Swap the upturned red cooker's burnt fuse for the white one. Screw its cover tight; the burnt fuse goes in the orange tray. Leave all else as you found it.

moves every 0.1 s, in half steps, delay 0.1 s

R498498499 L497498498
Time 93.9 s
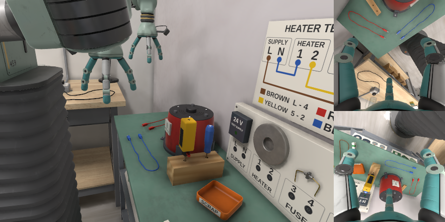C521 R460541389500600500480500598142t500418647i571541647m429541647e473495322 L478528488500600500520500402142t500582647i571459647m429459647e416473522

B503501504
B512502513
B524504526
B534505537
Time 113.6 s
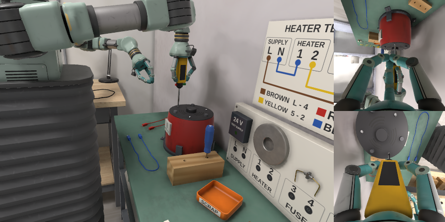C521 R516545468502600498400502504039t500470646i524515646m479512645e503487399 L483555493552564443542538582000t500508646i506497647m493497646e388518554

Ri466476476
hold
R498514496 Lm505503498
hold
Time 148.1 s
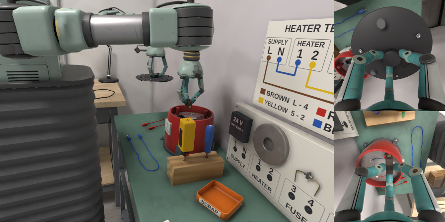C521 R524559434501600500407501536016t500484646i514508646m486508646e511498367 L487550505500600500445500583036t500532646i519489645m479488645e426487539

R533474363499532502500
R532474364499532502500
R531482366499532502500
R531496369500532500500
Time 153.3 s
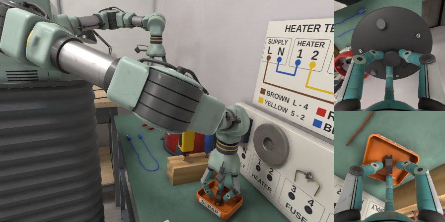C521 R545613374500600500439500579035t500474647i522512646m478513647e500526326 L488550504500600500445500583036t500532646i519489645m479488645e426486539

R484406492500506500500
R450414466500522500500
R413444439500538500500
R386476418502552501500
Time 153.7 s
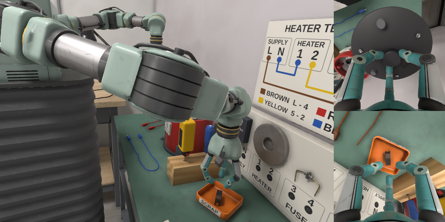C521 R543599372501600500443501582035t500474647i522512646m477513647e498518320 L488550505500600500445500583036t500532646i519489645m479488645e426486539

R378492412502556501500
R374498412501556503500
R377498414499556502500
R384500421499552502500
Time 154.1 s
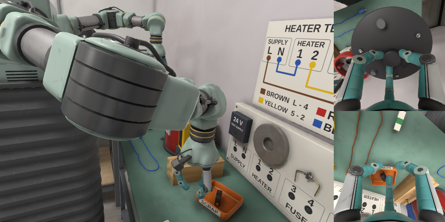C521 R521596356501600500474500597035t500474647i522512646m477513647e483515300 L487550504500600500445500583036t500532646i519489645m479488645e426486539

R399504431499546502500
R431514456502530501500
R466524479502516501500
R489520495
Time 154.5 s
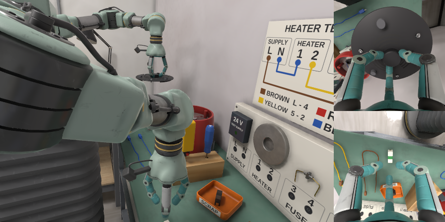C521 R502598343500600500504500600035t500474647i522512646m478513647e469511287 L487550504500600500445500583036t500532646i519489645m479488645e426486539

hold
hold
hold
R497496501
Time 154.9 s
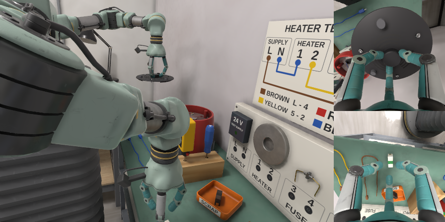C521 R501601342500600500506500600035t500474647i522512646m478513647e468511287 L488550504500600500445500583036t500532646i519489645m479488645e426487539

R499498502
R505510506498498499500
R511526512498496499500
R513542516500494500500
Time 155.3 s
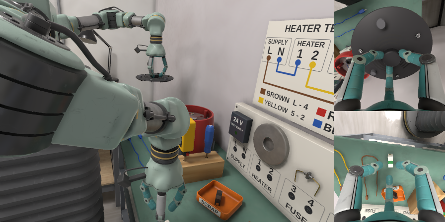C521 R502601343500600500505500600035t500474647i522512646m478513647e469512288 L487550504500600500445500583036t500532646i519489645m479488645e426486539

R513550516500496500500
R508546510e529520525
R501538506
R499526502
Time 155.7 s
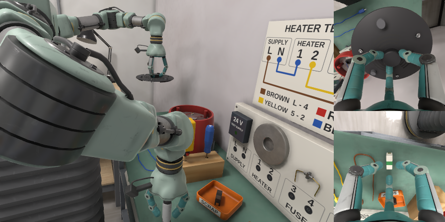C521 R504610345500600500503500600035t500474647i522512646m478513647e474516292 L488550504500600500445500583036t500532646i519489645m479488645e426487539

R496520502
R497510501
hold
hold
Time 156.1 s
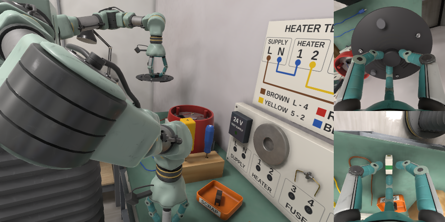C521 R504615345500600500503500600035t500474647i522512646m478513647e476518293 L487550504500600500445500583036t500532646i519489645m479488645e426487539

hold
Rt500505500i496498500m505497500
hold
Rt500505500i496498500m505497500 Li470521479m530522478
Rt500505500i496498500m505497500
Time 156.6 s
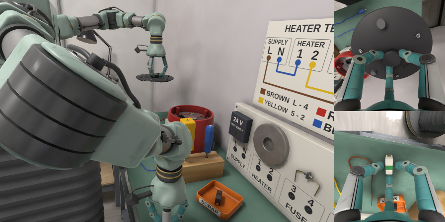C521 R504615345500600500503500600029t500478647i520511647m480511647e476518293 L488550504500600500445500583036t500532646i519489645m479488645e426487539

Rt500505500i496498500m505497500
Rt500505500i496498500m505497500
Rt500506500i496498500m506497500
Rt500501500i498499500m501499499
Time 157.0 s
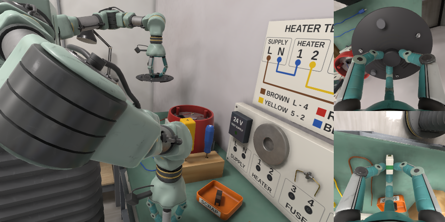C521 R504615345500600500503500600019t500483647i516509647m485508647e476518293 L487550504500600500445500583036t500532646i519489646m479488645e426487539

Rt500504498i496497498m505497497
Rt500506496i491495495m509495494
Rt500509495i488493493m512493493
Ri489493494m511494494
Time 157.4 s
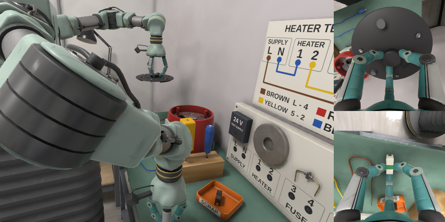C521 R504615345500600500503500600016t500485647i515509647m487507647e475518293 L487550504500600500445500583036t500532646i519489646m479488645e426487539

R497492501
R497486501m509495495
R497478501
R497472501
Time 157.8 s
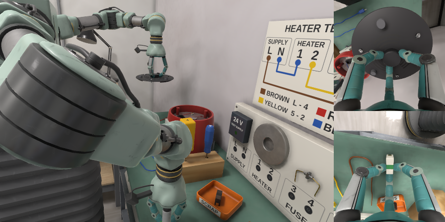C521 R504614345500600500503500600014t500485646i514509646m488507646e475518293 L488550504500600500445500583036t500532646i519489646m479488645e426487539

R498452503500498500500
R500422507500496500500
R502398526500490500500
R503388556500480500500
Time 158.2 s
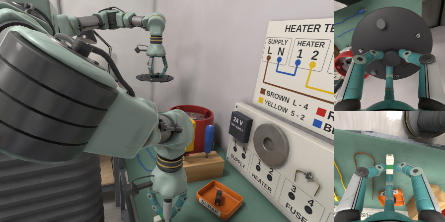C521 R505606346500600500502500600014t500485646i514509646m488507646e474515291 L488550504500600500445500583036t500532646i519489646m479488645e426487539

R507388582499470502500
R510388596499466502500i491492495m509495496
R510390599499464502500
R510392599500464500500e574470572
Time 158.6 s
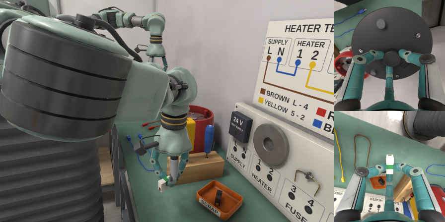C521 R506585358500600500486500599014t500485646i514509646m488507646e479512295 L487550504500600500445500583036t500532646i519489646m479488645e426487539

R509392598500464500500
R509390598500464500500t500507497i492493495m506496497
R508396602500462500500t500506498i493494496m504497498
R511410612500460500500
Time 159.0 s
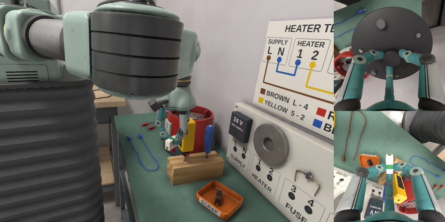C521 R509566376500600500463500593014t500485646i515508646m489507646e492505308 L488550504500600500445500583036t500532646i519489646m479488645e426487539

R513434623500456500500t500506497
R514462633500452500500
R514488640500448500500
R514504643500448500500
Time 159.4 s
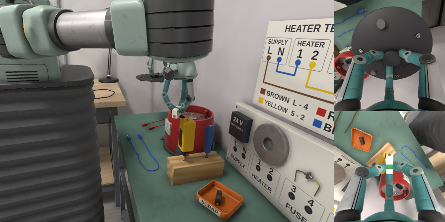C521 R512553399500600500439500579014t500484646i515508646m488506646e504498329 L487550504500600500445500583036t500532646i519489646m479488645e426487539

R515516641501448498500
R515526638503450499500t500508496i492493495m506496496
R514536635503450499500t500509496i491493494m507496496
R514542635501450498500i490492494m508496496
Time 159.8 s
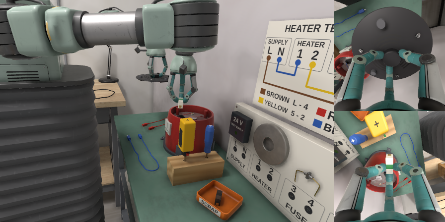C521 R515555425500600499416500554014t500485646i515508646m488506646e511497355 L487550505500600500445500583036t500532646i519489646m479488645e426487539

R514546625501452498500
R512552607501460498500
R508552573503472499500
R504550537 Lt501469484m530521479
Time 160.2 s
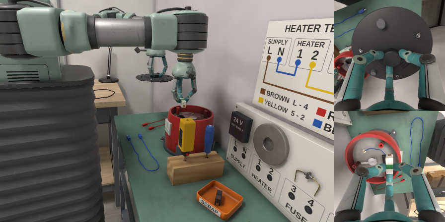C521 R518564449499600499404500526014t500485646i514508646m489506646e510501380 L487550505500600500445500583036t500532646i519489646m479488645e426487539

R503540507
R501528496501498498500t501508497i492493496m505496498
R500518493t501507497i493494496m503497498
R498512496501500498500
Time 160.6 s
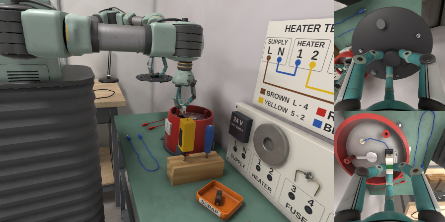C521 R519572454500600500402500520014t500485646i514508646m489506646e509506385 L487550505500600500445500583036t500532645i519489646m479488645e426487539

R498508499
R498504499
hold
R498498496
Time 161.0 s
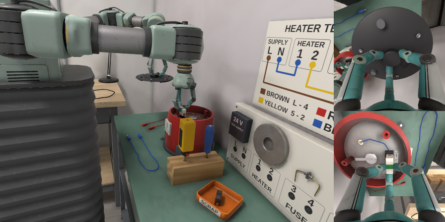C521 R519574454500600500402500520014t500485646i515508646m488506646e509507385 L487550505500600500445500583036t500532645i519489646m479488645e426487539

hold
hold
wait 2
R499498494t501507497m503498499
hold
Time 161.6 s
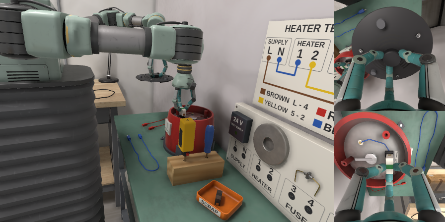C521 R519574454500600500402500520014t500485646i514508646m488506646e509507384 L487550505500600500445500583036t500532645i519489646m479488645e426487539

hold
hold
R496504499499500497500
R496510502498500496500
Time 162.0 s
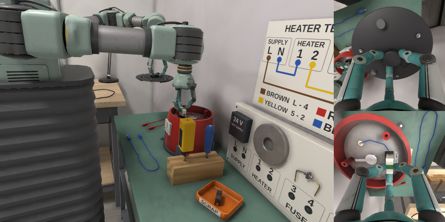C521 R519575454500600500402500520015t500485646i514508646m488507646e509507384 L487550505500600500445500583036t500532645i519489646m479488645e426487539

R495514504496500495500
R498514503496500495500
R497512501
R497512498
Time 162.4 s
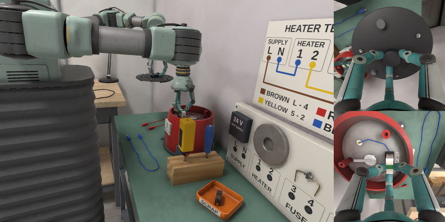C521 R519578455503600498402504520015t500485646i514508646m488507646e509508386 L487550505500600500445500583036t500532645i519489646m479488645e426487539

R497512498
R497512498 Lt501469485i470522478
R498512496
R499512494t501508496i492492495m506496497
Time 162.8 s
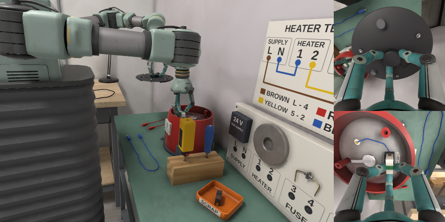C521 R519580455504600498402504520015t500485646i514508646m487507647e509510387 L487550505500600500445500583036t500532645i519489646m479488645e426487539

Rm507495496
Rt501509496i492491495m508495496
hold
hold
R500502490508500503500
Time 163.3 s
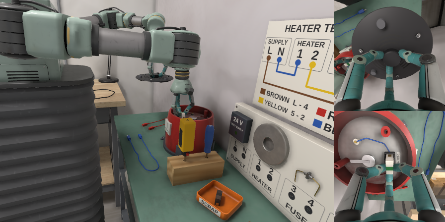C521 R519581456504600498402504520014t500485646i513508645m487507647e508510387 L487550505500600500445500583036t500532645i519489646m479488645e426487539

R500500490515500506500
R501500488522500507500
R502498487523500509500
R501500488523500509500
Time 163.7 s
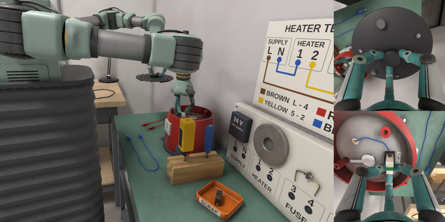C521 R519580455501600507402499519014t500485646i513509645m487507647e509513382 L487550505500600500445500583036t500532645i519489646m479488645e426487539

R501502488520500506500
R500506490514500505500
R498508492i493490496m509495495
R498508492
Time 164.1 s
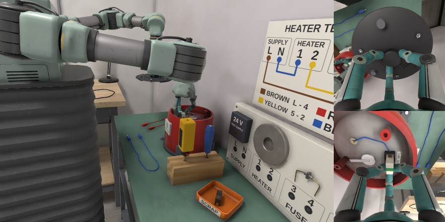C521 R519580455497598519402494519014t500486646i513509645m487507647e510516374 L487550505500600500445500583036t500532645i519489646m479488645e426487539

hold
hold
hold
R500504490508502503500
R500502490514502505500
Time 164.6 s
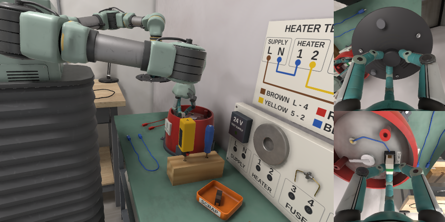C521 R519581455497598519402494519014t500486646i513509645m487507647e510517374 L487550505500600500445500583036t500532645i519489646m479488645e426487539

R501500488520500506500
R501500488522500507500i495490496m510494494
R501502488517500507500
R500506490514500505500
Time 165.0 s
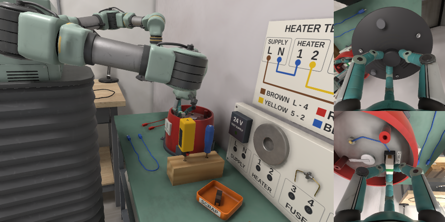C521 R519580455494595529402489518014t500486646i513509645m487507647e510521368 L487550505500600500445500583036t500532645i519489646m479488645e426487539

R500510493
R500512493
R500510493
hold
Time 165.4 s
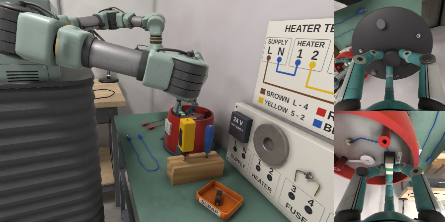C521 R519581455492593535402486517014t500485646i513508645m487506647e509523365 L487550505500600500445500583036t500532645i519489646m479488645e426487539

hold
Rt500507497i496494498m507497496
Rt500502499i499497500m503499499
Rt500499500i501500500m499500500
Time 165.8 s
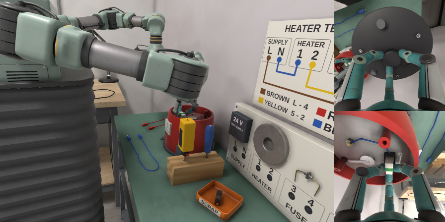C521 R519581454492593535402486517014t500485646i512509644m487506647e509524364 L487550505500600500445500583036t500532645i519489646m479488645e426487539

Rt500498500i502501500m498501500 Lt501469485i470522477m529520480
R498506496t500497500i504502501m498502500
Rt500496500i505502501m497502500
Rt500493500i511504503m494505500
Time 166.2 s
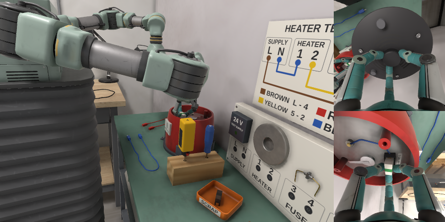C521 R519581454492593535402486517018t500481647i512509643m484508647e509524364 L487550505500600500445500583036t500532645i519489646m479488645e426487539

Rt500493500i514505504
Rt500497500i517506505
Ri519506505m499501500
R496502495i520506506
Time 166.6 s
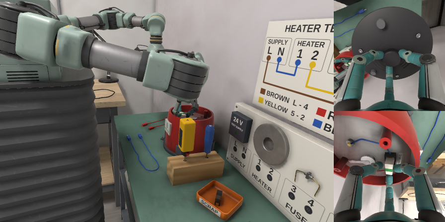C521 R520581455493593535402486517029t500475647i514511643m479512647e509524364 L487550505500600500445500583036t500532645i519489646m479488645e426487539

R495494494i521507506
R495478494i521507506
R495442494i511505503
R496410488i507505501
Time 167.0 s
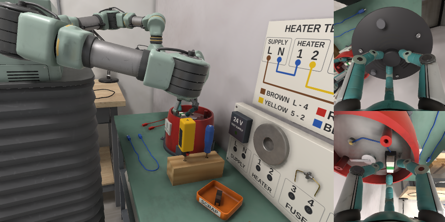C521 R520579454492593535403486517037t500476647i529513648m479512647e510523365 L488550505500600500445500583036t500532645i519489646m479488645e426487539

R498398457494502498500i499502500
R502408419488504499500i490497498 L499496494
R507436384482504498500i488496498 L512498482
R510460364479504498500i490496498 L529500461
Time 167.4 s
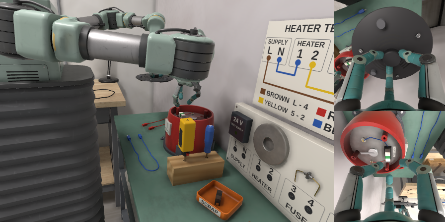C521 R520562445494595531403487519038t500476647i528515648m479512647e511512359 L487550504500600500445500583036t500532645i519489646m479488645e426486539

R510478354478506497500 L554500431
R509480351478506497500 L576500406
R509482351478506497500 L589502391
R508480353478506497500 L592502386
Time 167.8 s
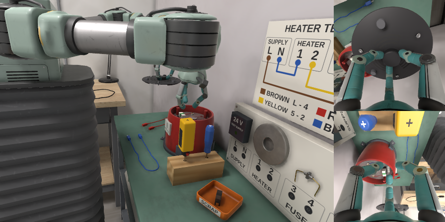C521 R522558418497598518403492524032t500476647i521512647m479512647e508504341 L499551492499600500445500583036t500532645i519489646m479488645e436487531

R507480355478506497500 L590502385501502498500
R506480364478506497500 L589502387
R505482390482504498500 L590504389
R501486423487502498500 L586508394501500498500
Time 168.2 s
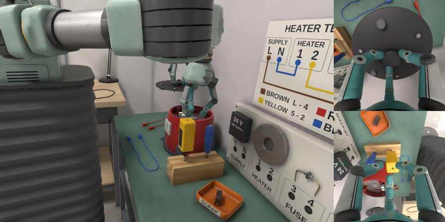C521 R524555391499600505404498529032t500476647i521512647m479512647e501498323 L516552470499600501445499584036t500532645i519489646m479488645e454488510

R500492461 L571528413
R497496486 L552552438
R497498501498500499500 L527570470
L508572491
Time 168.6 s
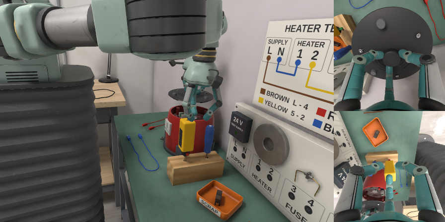C521 R524554383500600501404499529032t500476647i521512647m479512647e498496317 L529558454499600501445499584036t500532645i519489646m479488645e465493486

R495496504 L496554502
L493534503500500500500
L494520501
L496516499
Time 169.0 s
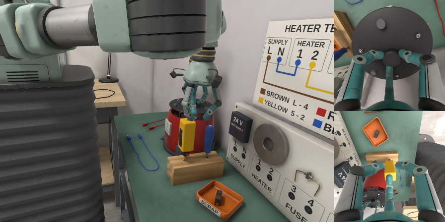C521 R524554383500600500404500529032t500476647i521512647m479512647e498496317 L530569454499600501445499584036t500532645i519489646m479488645e466501484

hold
hold
hold
hold
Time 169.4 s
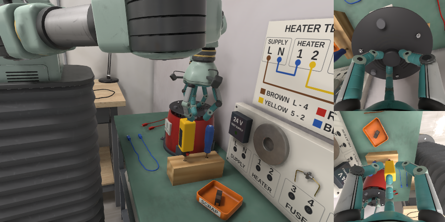C521 R524554383500600500404500529032t500476647i521512647m479512647e498496317 L530571454499600501445498584036t500532645i519489646m479488645e466503483

R496496502
R496496502
R495496504 L493496503
R497496505
L493496503
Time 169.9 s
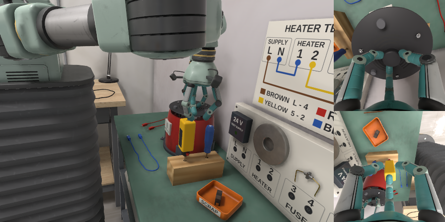C521 R524554383500600500404500529032t500476647i521512647m479512647e498496318 L530570454499600501445499584036t500532645i519489646m479488645e466502483

hold
hold
L496500502498500499500
L498506503
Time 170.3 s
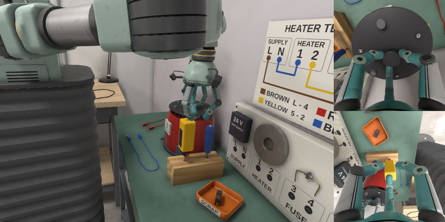C521 R524554384500600500404500529032t500476647i521512647m479512647e498496318 L530570454499600501445499584036t500532645i519489646m479488645e466502484

L497510505497500498500
L495508504
L495506504
L494506501
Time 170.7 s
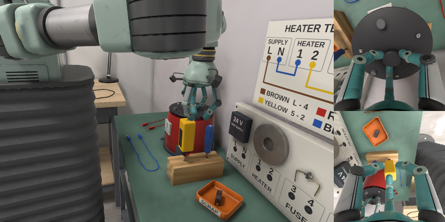C521 R524554384500600500404500529032t500476647i521512647m479512647e498496318 L530573454500600499445500584036t500532645i519489646m479488645e466504485

L496506499
L496504499
hold
hold
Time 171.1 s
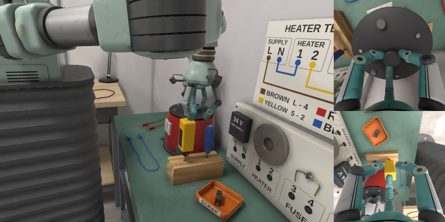C521 R524554384500600500404500529032t500476647i521512647m479512647e498496318 L530574454500600499445500584036t500532645i519489646m479488645e466505485

L494498501
hold
hold
hold
L494496501
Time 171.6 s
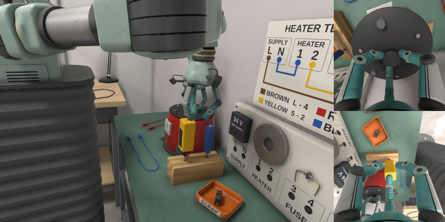C521 R524554384500600500404500529032t500476647i521512647m479512647e498496318 L530574454500600499445500584036t500532645i519489646m479488646e466505485

L494498501
L494502501
L494504501
L494504501
L494504501
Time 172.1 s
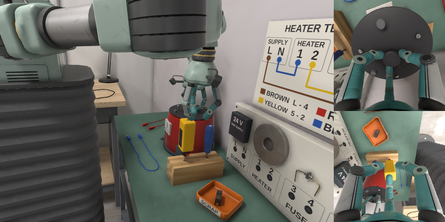C521 R524554384500600500404500529032t500476647i521512647m479512647e498496318 L530575454500600499445501584036t500532645i519489646m479488646e466506485

hold
hold
R496496507500488500500t500492500i507504500m493504500 Lt501484494i483513491m515511492
R495496511500472500500t500489500i509505500m490506500 Lt500501500i499500500m501500500
R493496522500442500500 L494492501t500501500i501499500m499499500
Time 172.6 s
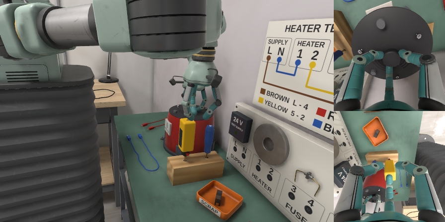C521 R524554384500600500404500527034t500475647i522513647m479512647e498496318 L530576454500600500445500584037t500532645i519489646m478488646e466506485

R491498528498416499500i505503500 L496478502t500502500i502499500m498499500
R488498535498398499500 L496448502t500503500i503499500m498499500
R487496537500390500500 L492420504498502499500
R486494539500386500500 L474402516493510493500t500501500i507496500m495497500
